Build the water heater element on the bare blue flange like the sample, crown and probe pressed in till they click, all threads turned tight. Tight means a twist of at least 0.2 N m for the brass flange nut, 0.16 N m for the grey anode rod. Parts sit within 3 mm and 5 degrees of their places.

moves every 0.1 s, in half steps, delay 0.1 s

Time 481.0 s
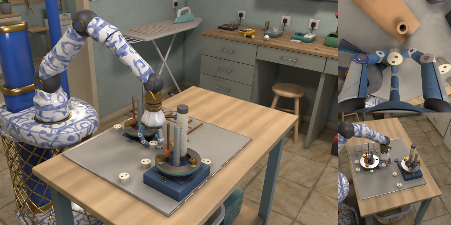C526 R485665521500600500456500410031t500477646i521512646m479512646e422556546

R498428512500482500500t500504498
R499418523500466500500i496498499m505497498
R498408533502452501500m506496498
R498400540502444501500t500505498i495497498
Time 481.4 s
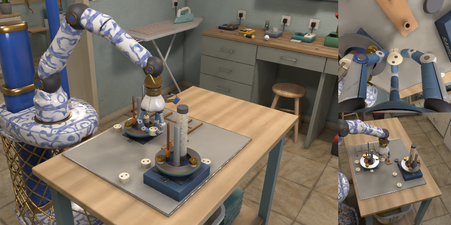C526 R484648526500600500478500403032t500477646i521512646m479512646e415550549

R498396543502440501500m506495497
R497396544502438501500
R494396545500438500500
R491400548500438500500
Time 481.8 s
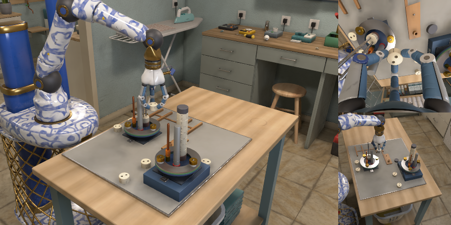C526 R484625535501600500524500403031t500477646i521512646m480512646e406544554

R480410554502436501500
R468424557502436501500
R463444553502446501500
R467466543502460501500
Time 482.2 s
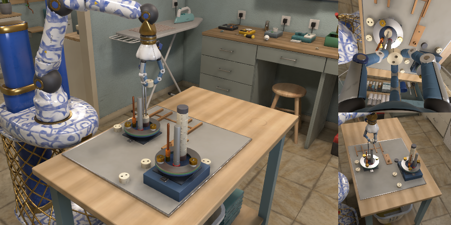C526 R477608547501600500564499423031t500477646i521512646m480512646e397540559

R482486524502478501500
hold
R500500500
hold
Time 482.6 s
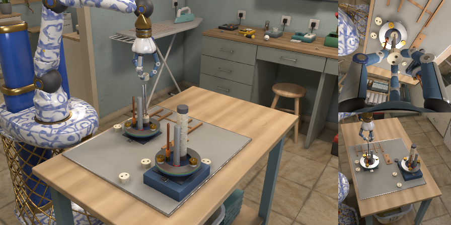C526 R475607550500600500571500430031t500477646i521512646m480512646e394539560

R498502499
R497518500499506502500
R495532503499510502500
R496532502500508500500
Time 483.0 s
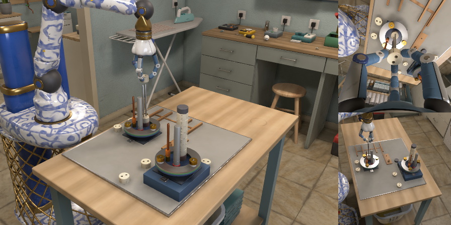C526 R475610550499600500568500427031t500477646i521512646m480512646e394539561

R497524500
R497512500
R500504500
hold
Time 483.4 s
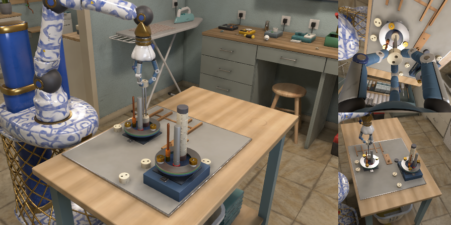C526 R474614550500600500567500426031t500477646i521512646m480512646e394539560

hold
R502518501497500513500
R504538501495500527500t500504499i496498499m505497498
R509544502493500539500i496498499m504496498
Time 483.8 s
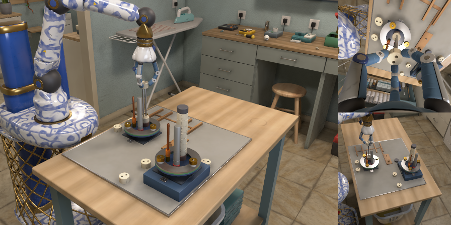C526 R474616551493600499567504426031t500477646i521512646m480512646e397540560

R509538502489500543500t500503499
R510536503488500548500i497499499m503497499
R512536502488500548500
R512542502489500543500i498499500
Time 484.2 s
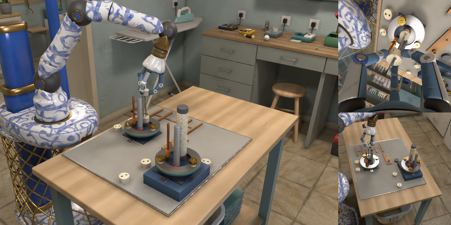C526 R475625551461592492563520425033t500476646i521512646m478511646e417550557

R512548502490500539500i499499500
R510554501496500520500i500499500m506499498
R506558500501500498500
R501560498502500491500
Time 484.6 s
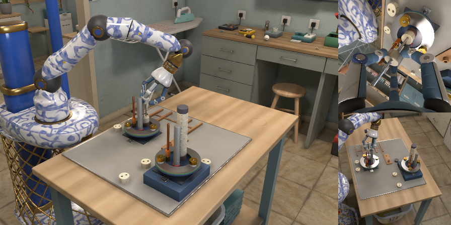C526 R476637551444582488558529424035t500474647i521512646m476512647e433563557

R503562500
R506554500
R504540501
R504522501
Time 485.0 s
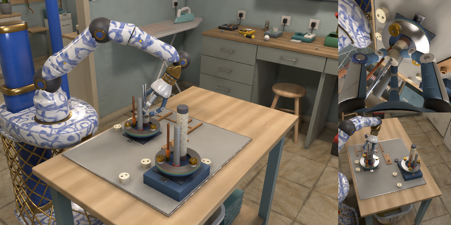C526 R476648551445583489559529424035t500473647i521511646m477513647e436566556

R503508500
Rm506496497
hold
Rt500505498m504497498
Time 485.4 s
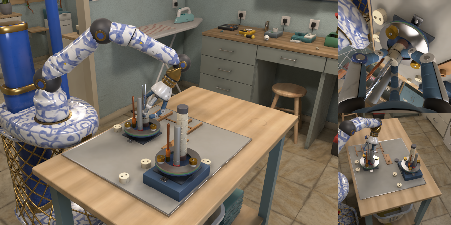C526 R476649551445583488559528424035t500473647i521511646m477513647e436566556

R503498500t500502500m502499500
Rt500499500i501500500m500501500
R503496500t500499500i501501500m499501500
R503492500t500499499i502502500m498501500
R513478503t500498499i503502500m498501500
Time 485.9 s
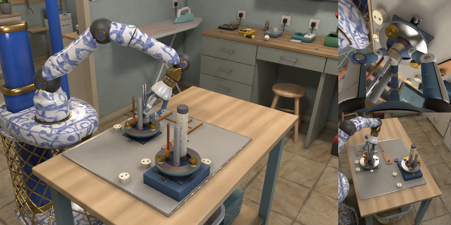C526 R477649551445583489559528424039t500471647i522512646m476514647e436566556

R523466509t500497500i504502500m497502500
R528472529505492497500t500497500
R521484549512482495500t500499500i503502501
R496498570519472490500
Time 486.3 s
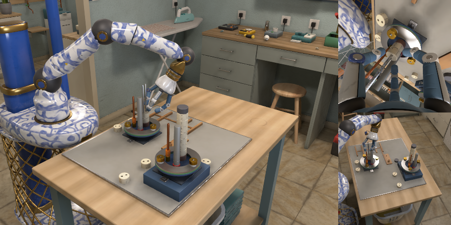C526 R482643557448585489564530430045t500468647i526514646m473516647e437567558

R468510581523468482500e452446507
R436520569522470474500
R413528544519474471500
R398532503517478467500
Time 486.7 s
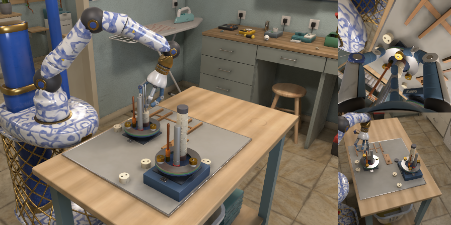C526 R471648571465593492583526451046t500468647i527515647m473516647e422552560

R397536467516482466500
R402540446513488466500
R414544438510490469500
R437540441508492475500
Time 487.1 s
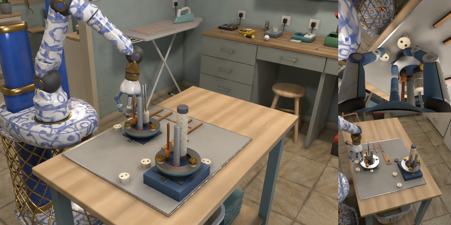C526 R451657562491600498592508462046t500468647i527515647m473516647e396540560

R459532452506494481500
R479518475503496490500
R491506492500498497500
R498500499
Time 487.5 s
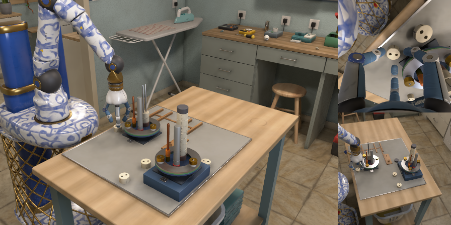C526 R445661555500600500594500466046t500468647i527515647m473516647e390538560

hold
R500502500
R498514499
R498526499
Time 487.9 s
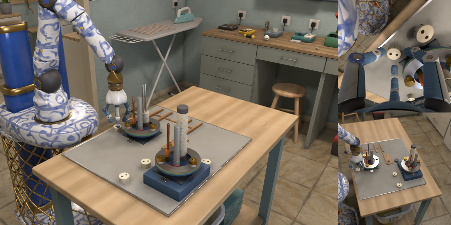C526 R445662555500600500594500466046t500468647i527515647m473516647e392538560

R500526497
R500520497
R500510500
hold
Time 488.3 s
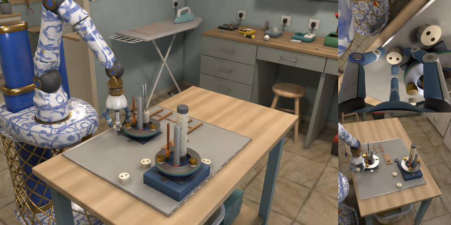C526 R445667555500600500594500466046t500468647i527515647m473516647e395540558

hold
R500500500
Rt500504500i497499500m503498500
Rt500506500i495498500m505497500
Rt500506500m505497500
Rt500506500i495497500m505497500
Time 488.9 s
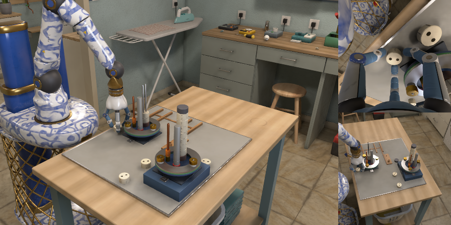C526 R445667555500600500594500466039t500473647i524514647m476514647e395540558

Rt500503500i498498500
Rt500504498i496497498m505497498
Rt500506497i493496497m509495496
hold
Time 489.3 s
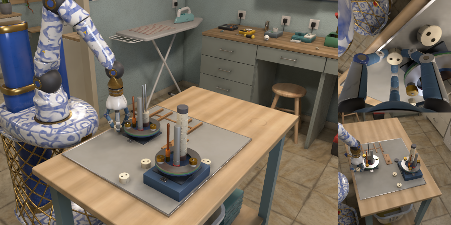C526 R445667555500600500594500466032t500476647i521512646m479513647e395540558

Rt500507498i492496497m508495496
hold
hold
R500476500t500505498i494497497m507495497
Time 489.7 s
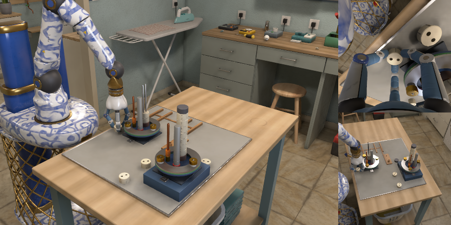C526 R445667555500600500594500466031t500477646i520512646m479512646e395540558

R500450500i494497498m506495498
R503432500500496500500i495497498
R511422499502488501500i494497498
R523408498502476501500m508495497
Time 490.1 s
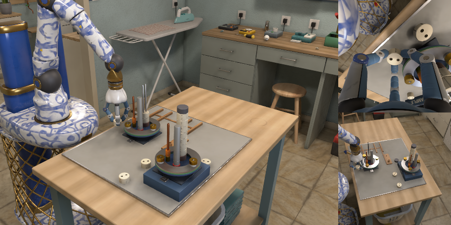C526 R445658555500600500594500467031t500477646i520512646m479512647e388538562

R532396496500466500500t500506498i493496498
R538390495500458500500
R542390496499456502500
R549396494499454502500
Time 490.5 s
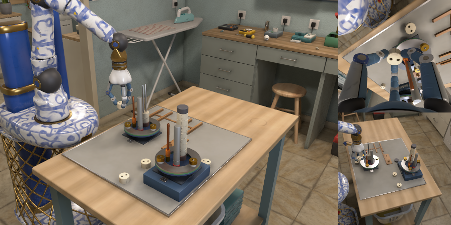C526 R453633554500600500600500494031t500477646i520512646m479512647e380536567

R556402492502452501500
R567414489502450501500
R575428485500450500500
R570450486500458500500
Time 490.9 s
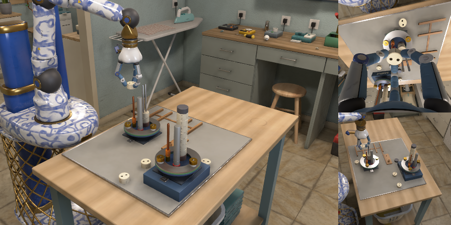C526 R465612552500600500595500530031t500477646i520512647m479512647e388537562

R554468488500468500500
R532486493500482500500
hold
hold
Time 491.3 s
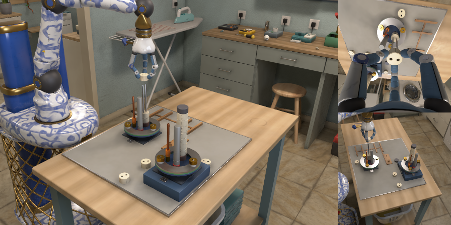C526 R475606550499600500588501548031t500477646i520512647m479512647e395539558

hold
R497516500500498500500
R494532500500496500500
R497534500
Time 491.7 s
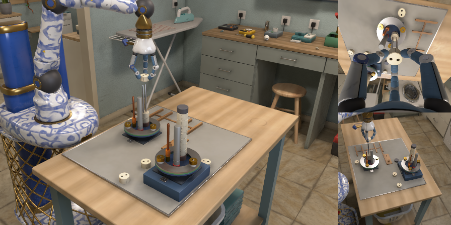C526 R475609550499600500587501549031t500477646i520512647m479512647e394539558

R498524499500498500500
R500512500
hold
R500500500
